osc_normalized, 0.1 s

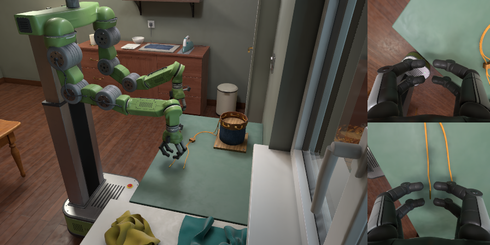R 580 -206 838, 0 0 -100, 98 -22 0, 17, tips 19 -17 130, 18 17 131, -18 16 130, -18 -16 131. L 499 168 890, 0 0 -100, 71 -71 0, 12, tips 19 14 131, 18 -14 131, -18 -14 130, -18 14 130. Base. Camera 902 -1251 1638, -22 84 -49, 97 25 0

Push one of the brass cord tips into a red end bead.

[0.001, -0.001, -0.009, 0.000, 0.000, 0.000, 0.72, 0.000, 0.000, 0.000, 0.000, 0.000, 0.000, 0.000, 0.000, 0.000, 0.000, 0.000, 0.000, 0.000, 0.000, 0.000, 0.000, 0.000, 0.000, 0.80, 0.000, 0.000, 0.000, 0.000, 0.000, 0.000, 0.000, 0.000, 0.000, 0.000, 0.000, 0.000, 0.000, 0.000, 0.000]
